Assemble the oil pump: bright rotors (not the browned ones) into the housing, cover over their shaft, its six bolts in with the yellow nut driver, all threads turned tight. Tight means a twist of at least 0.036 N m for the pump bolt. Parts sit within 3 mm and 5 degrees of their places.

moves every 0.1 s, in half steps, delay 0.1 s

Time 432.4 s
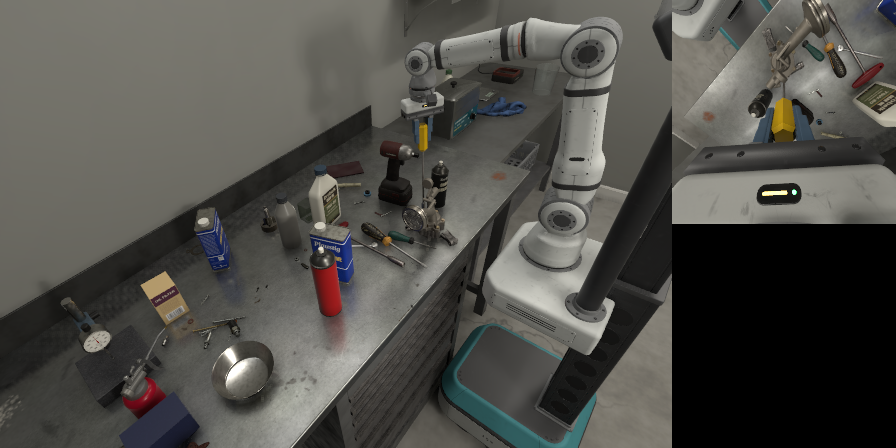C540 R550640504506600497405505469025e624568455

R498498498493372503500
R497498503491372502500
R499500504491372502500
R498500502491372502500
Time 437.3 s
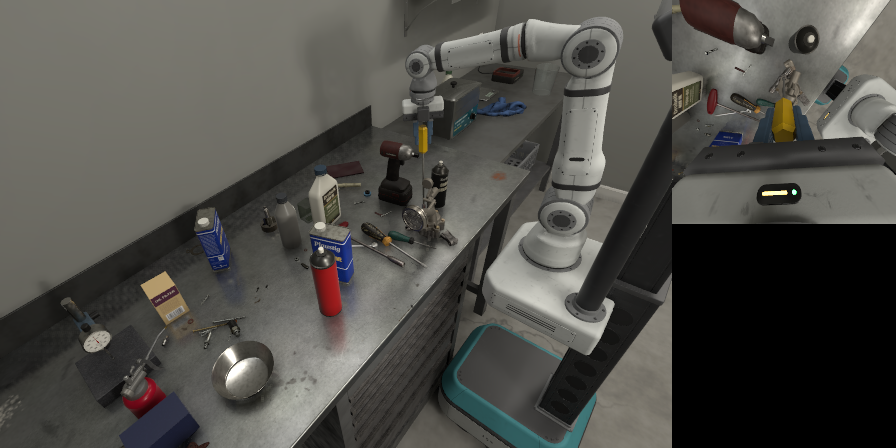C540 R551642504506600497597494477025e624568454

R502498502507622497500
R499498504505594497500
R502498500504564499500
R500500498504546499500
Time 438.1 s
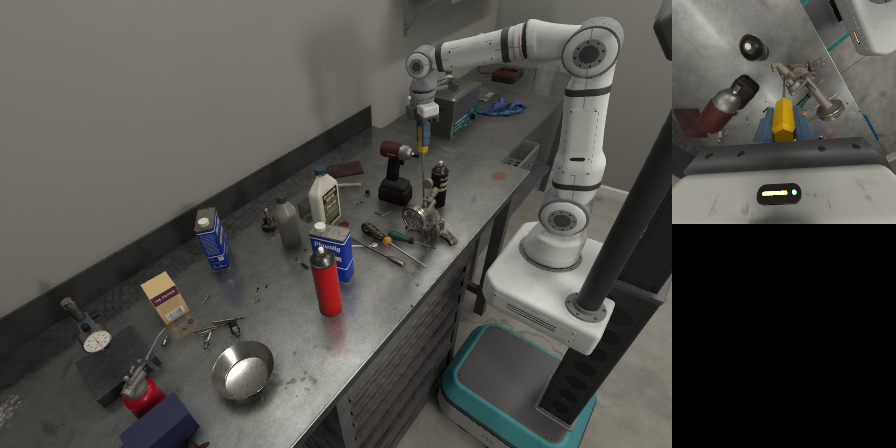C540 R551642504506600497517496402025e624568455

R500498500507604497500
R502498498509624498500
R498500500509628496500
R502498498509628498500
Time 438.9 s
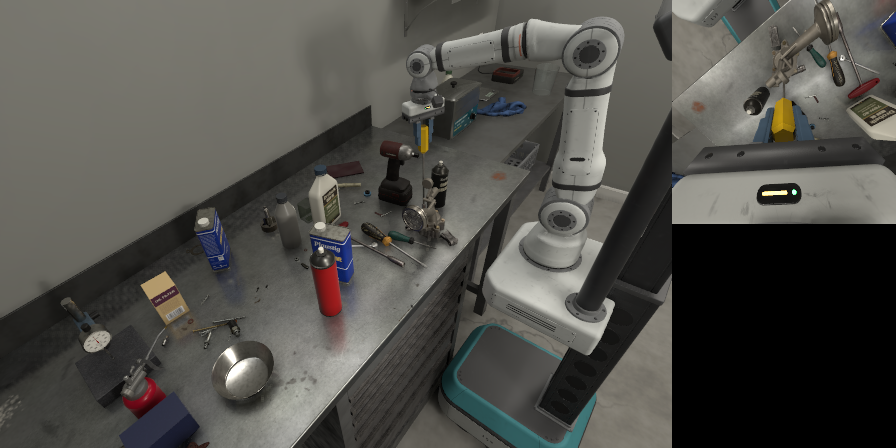C540 R551642504506600498403505476025e625568454

R500500498509628498500
R502498500509628498500
R500498500509628498500
R500500502507628497500
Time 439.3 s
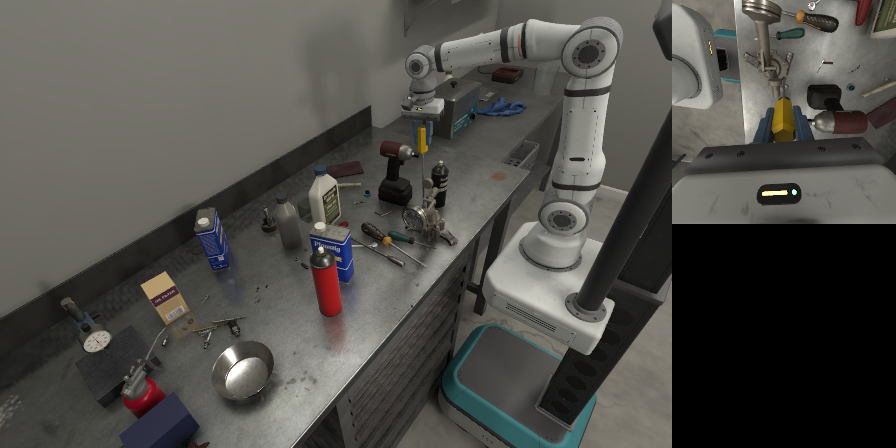C540 R551641504506600498428506569025e624568455

R500500498509628498500
R500498500509628498500
R498496498509620498500
R500494502504578499500
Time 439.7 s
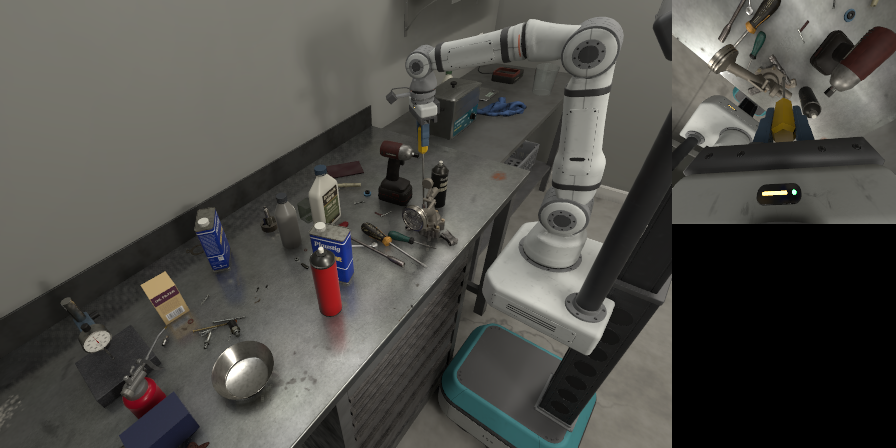C540 R551642504506600498497502600025e624568455

R500490500502524500500
R503490503497456503500
R502494500495406503500
R500500500493378503500
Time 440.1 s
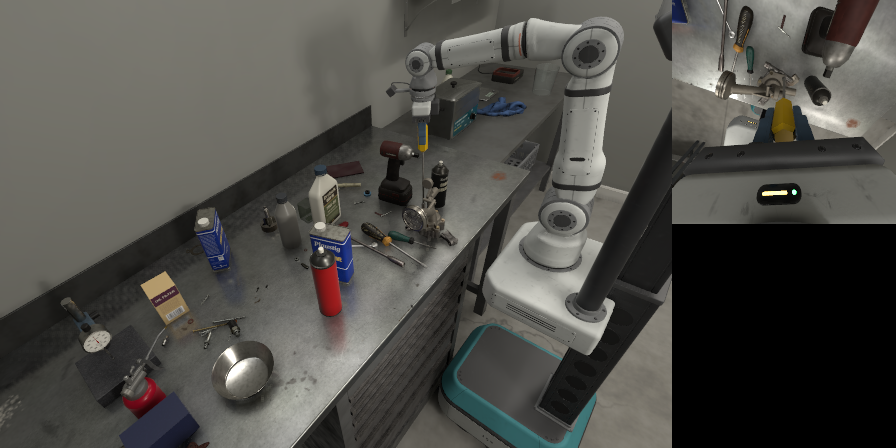C540 R551640504505600498519501598025e625568454

R500500498493374503500
R501500496493374503500
R500498498493372503500
R498498502491372502500
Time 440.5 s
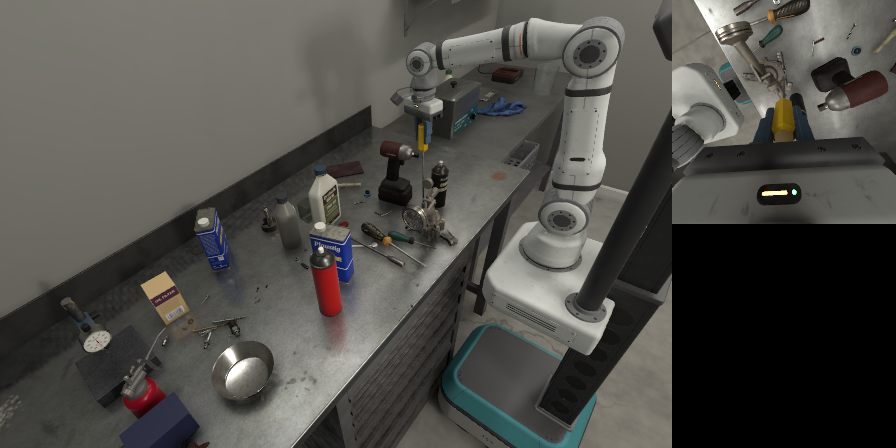C540 R551640504505600498439505579025e625568454

R497500503491372502500
R497500503491372502500
R498500498493372503500
R498498498493372503500
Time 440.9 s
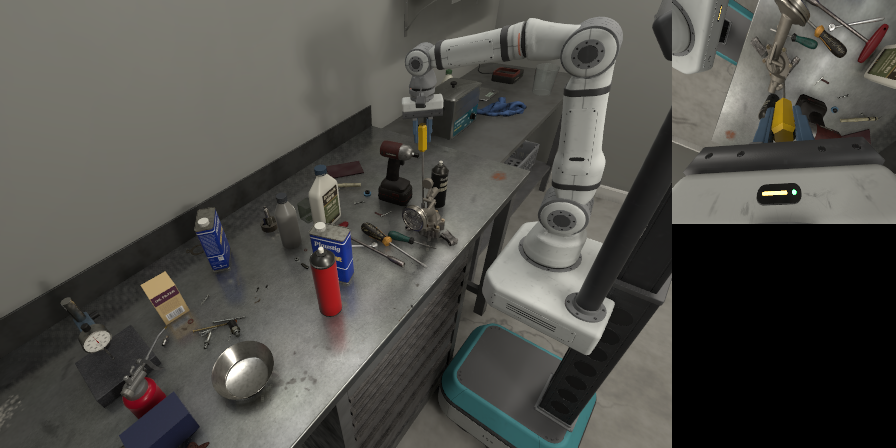C540 R550640504506600497400506502025e624568455

R498498498493372503500
R500498498493372503500
R500500498493372503500
R500500498493372503500
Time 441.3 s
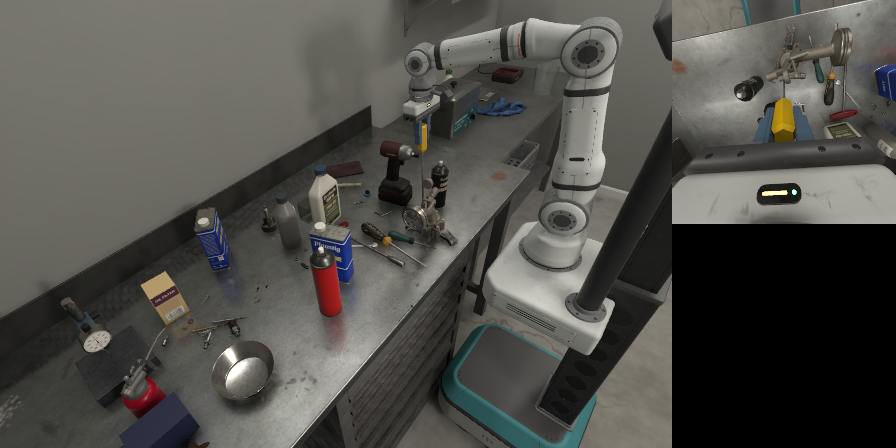C540 R550640504506600498436502423025e624568455

R497500503491372502500
R497498503491372502500
R497498503491372502500
R502498500493372505500
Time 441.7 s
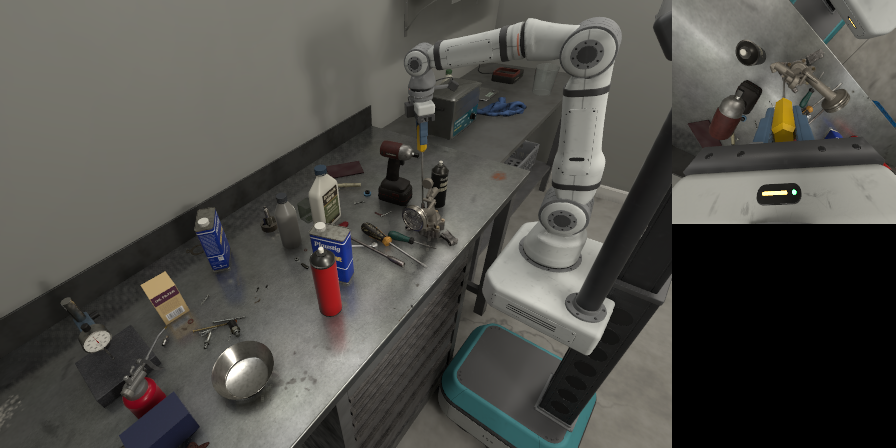C540 R550640504506600497519496402025e624568455

R502500498493372505500
R498500498493374503500
R498498498493372503500
R500500498493372503500
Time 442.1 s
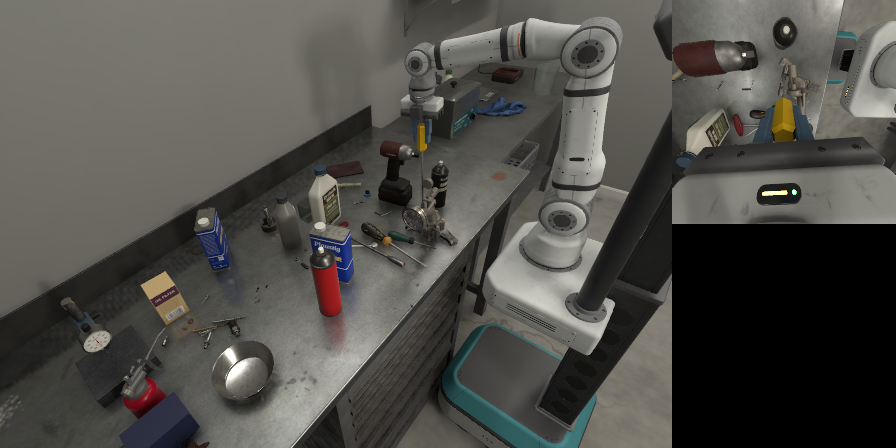C540 R550640504506600498588494453025e624568455

R504500501493380503500
R506500501495422503500
R502500502498468502500
R502500500
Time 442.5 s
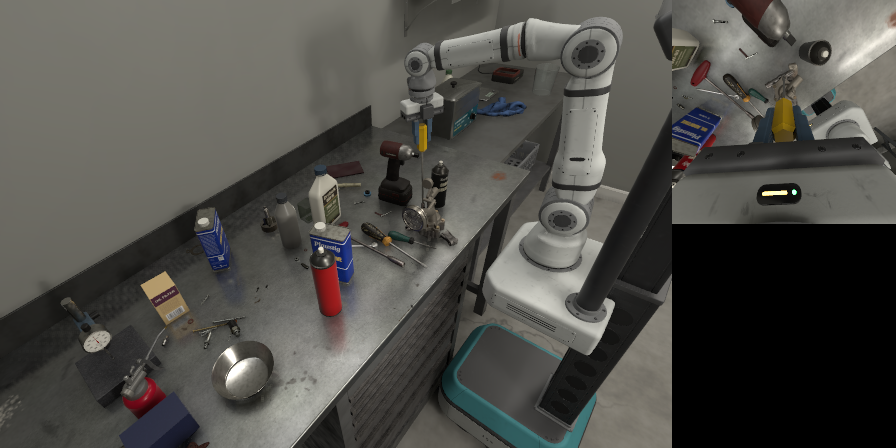C540 R550640504506600498596495528025e624568455

hold
R500500498500500500500
hold
R502498500
hold
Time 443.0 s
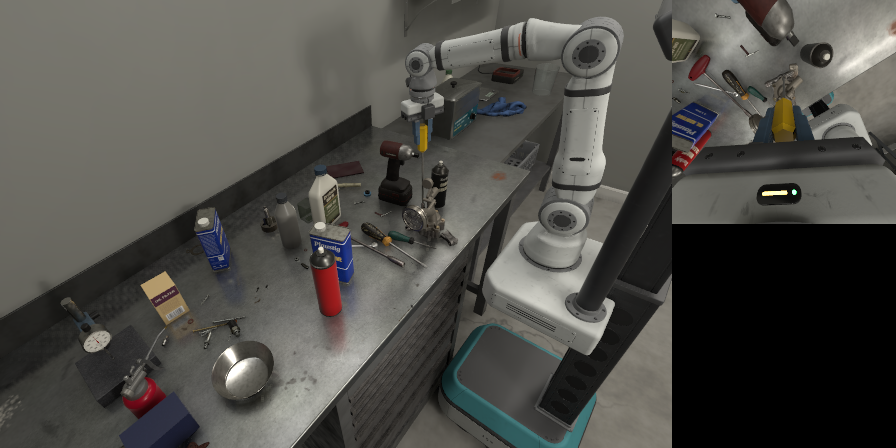C540 R550641504505600498595495530025e624568454

hold
R500500498500498500500
hold
R500502498
R502502500
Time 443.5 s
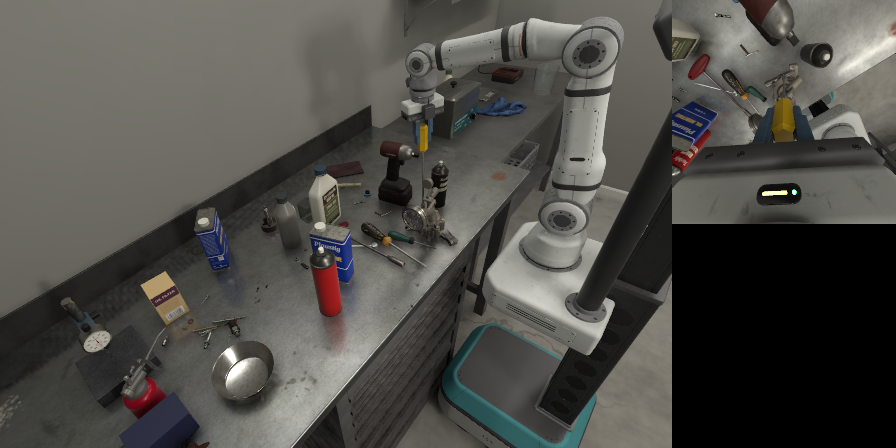C540 R550641504505600498595495531025e625568454

R504502499
R506500499
R509500498
hold
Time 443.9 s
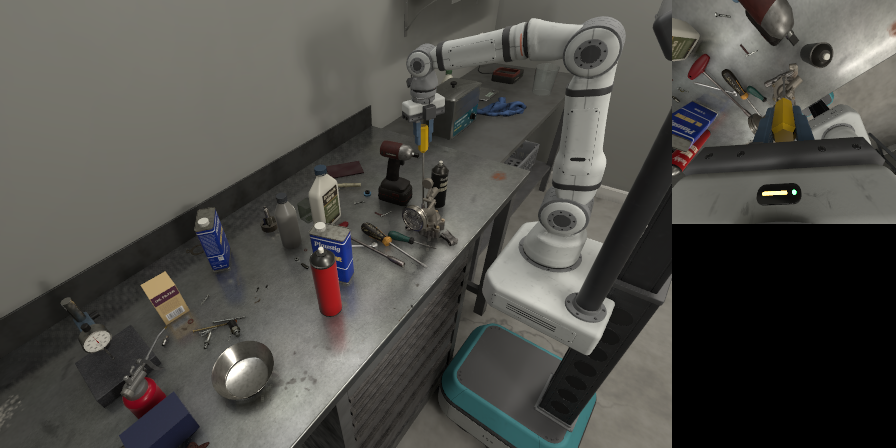C540 R551641504505600498595496531025e626568454

R502502500
R493504503499500496500
hold
R496502501
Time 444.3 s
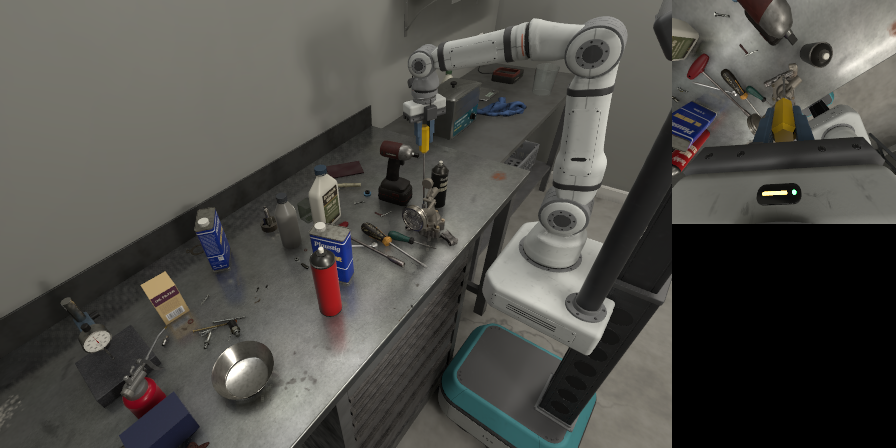C540 R551641504505600498595496531025e625568454

hold
hold
hold
R502500502502548498500
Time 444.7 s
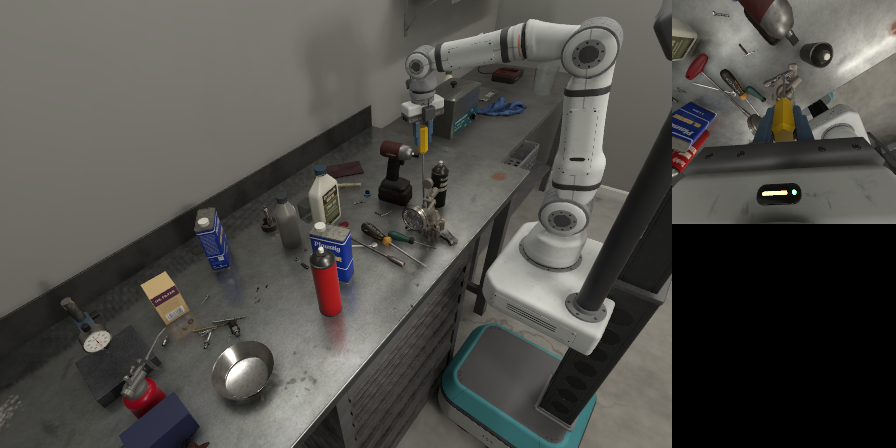C540 R551642504506600498595495531025e624568455

R500498498507598497500
R505498497509626498500
R498498498509628496500
R498500502507628495500
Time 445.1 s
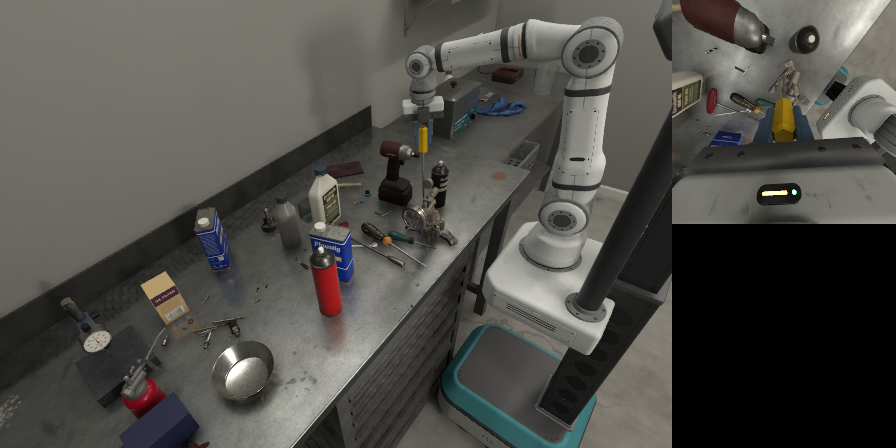C540 R551642504505600498594494467025e625568454

R498500502507626495500
R503500503507628497500
R504498499509628498500
R505498497509628498500
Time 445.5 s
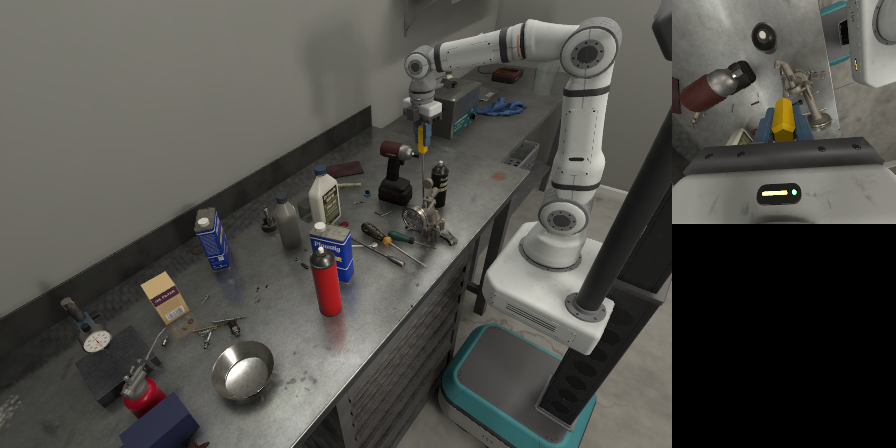C540 R551642504506600497534496406025e625568454

R500498500507628495500
R500498500507628495500
R498500500507628495500
R500500500507628495500
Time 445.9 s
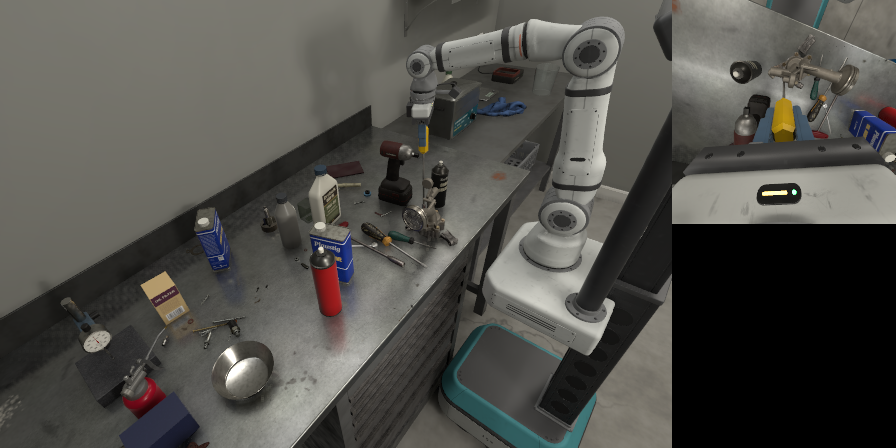C540 R551642504506600498448501414025e625568454

R500500502507628495500
R504498501507628497500
R500500502507628495500
R501498496509628496500
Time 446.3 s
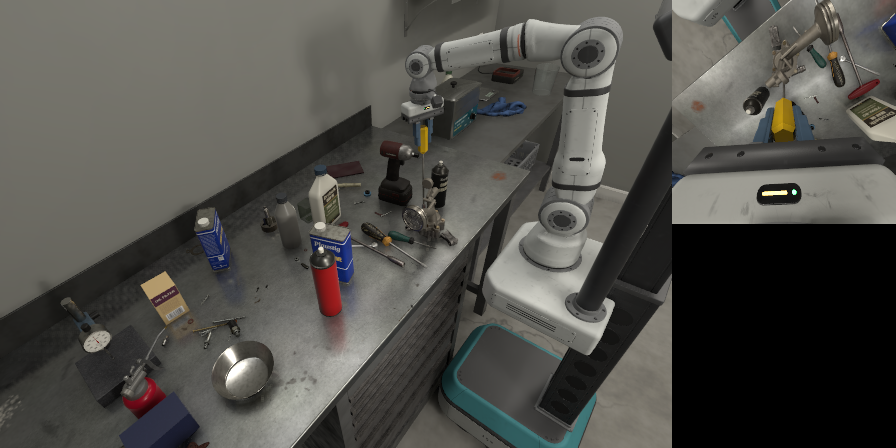C540 R551642504506600497403505475025e624568455

R500500500507628495500
R505498497509628498500
R504498501507628497500
R500498500507628495500
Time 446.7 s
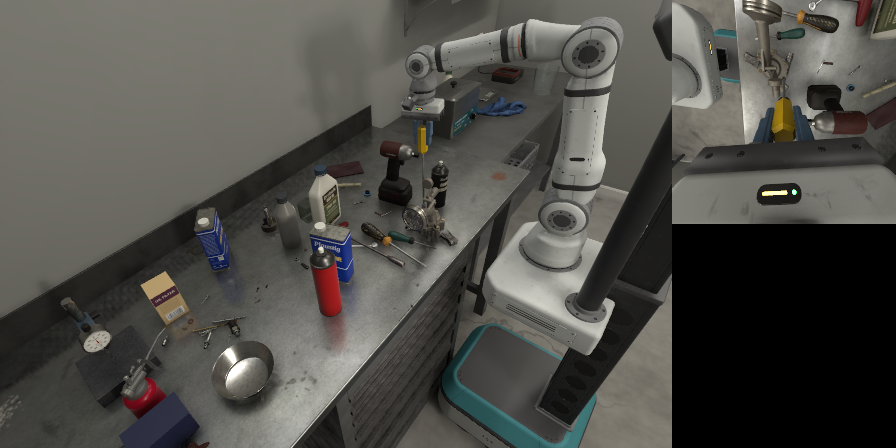C540 R551642504506600498420506560025e625568454

R498500500507628495500
R500500500507628495500
R504498501507620497500
R500494500505578497500
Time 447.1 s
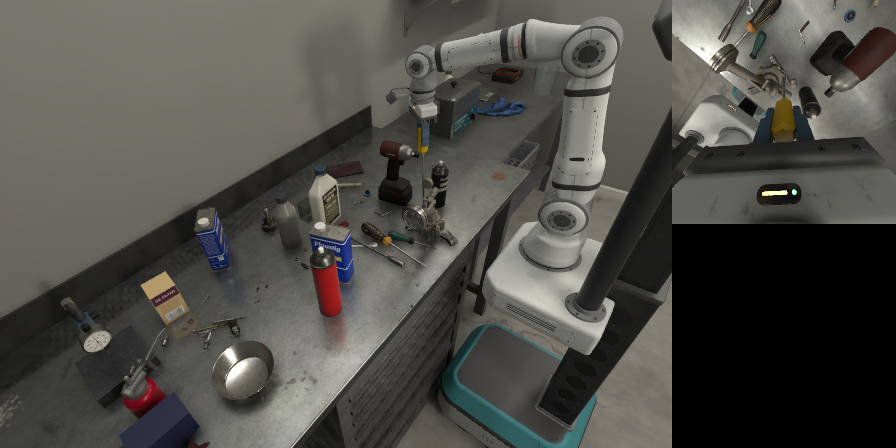C540 R551642504506600498507502600025e625568454

R501488496502524498500
R498490498498456500500
R502494502493406503500
R497500503491380502500
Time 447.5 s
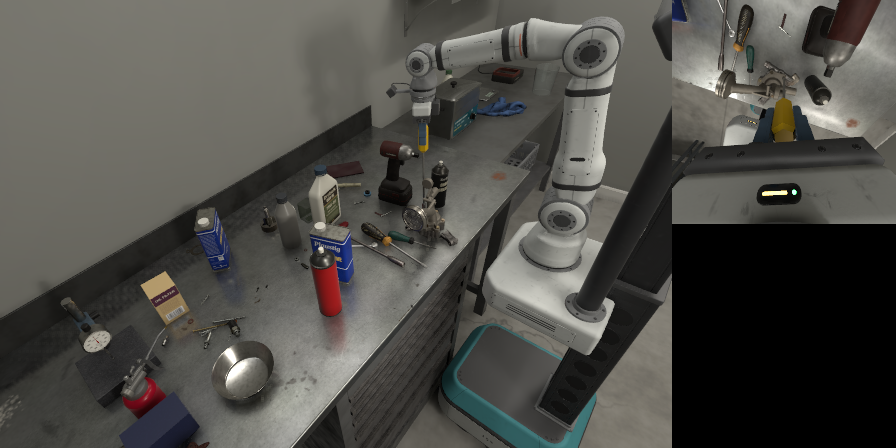C540 R551640504506600498519501598025e625568454

R497500497493374503500
R500500498493372505500
R504498499493372505500
R499498504491374502500
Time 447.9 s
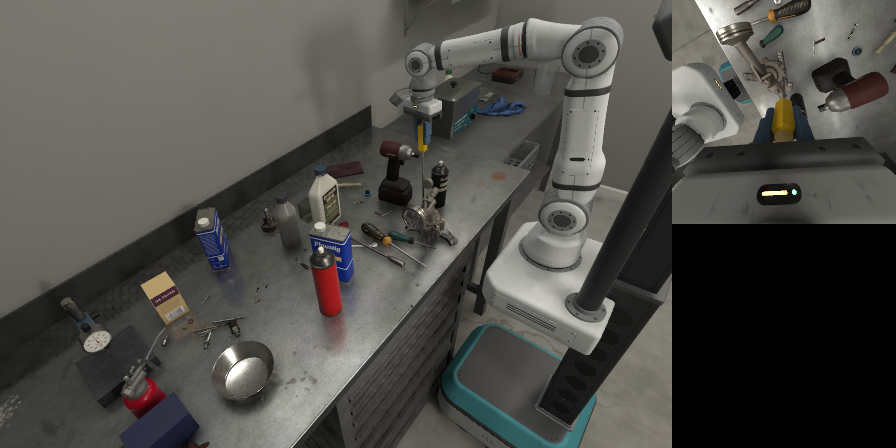C540 R550640504506600498438505578025e625568454

R497498503491372502500
R496500501491372502500
R499500496493372503500
R498500498493372503500
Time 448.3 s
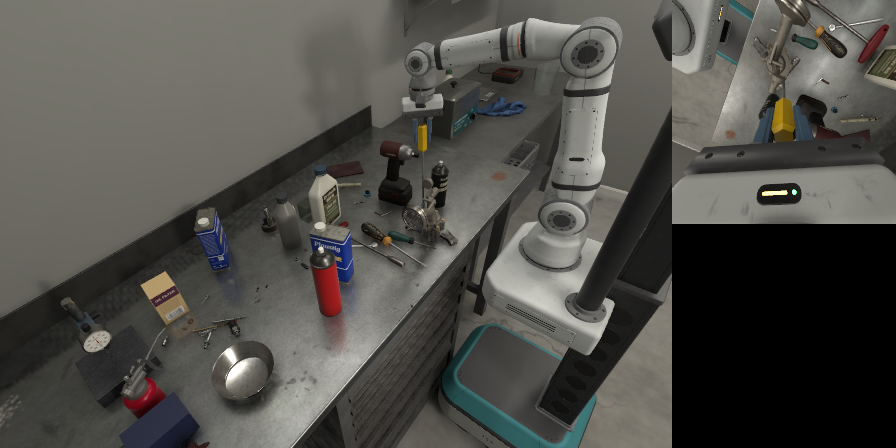C540 R550640504506600497401506490025e624568455

R498498498493372503500
R500498502491372502500
R500498502491372502500
R504500499493372505500
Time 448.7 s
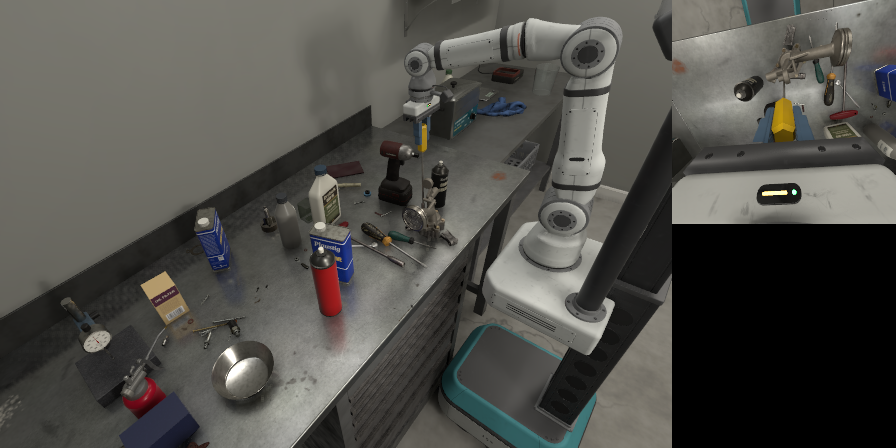C540 R550640504506600498445501416025e624568455

R502500500493372505500
R498498498493372503500
R500498500493372503500
R498500500493372503500
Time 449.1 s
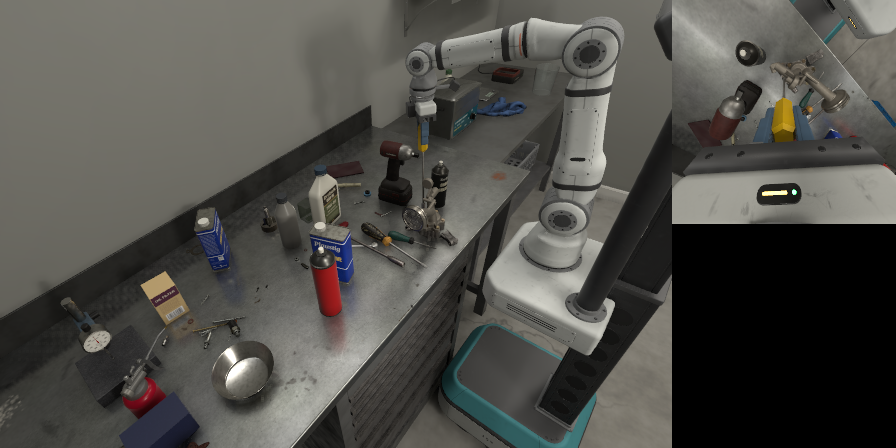C540 R550640504506600498519497402025e624568455

R500498498493372503500
R500500500493372503500
R497500503491372502500
R499500504491374502500
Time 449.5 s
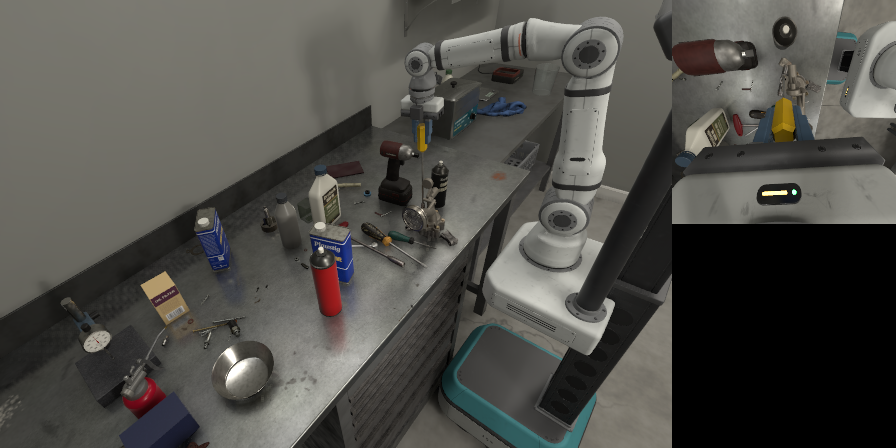C540 R550640504506600498593494464025e624568455

R502500500493380503500
R504500501495422503500
R504500501498466502500
hold
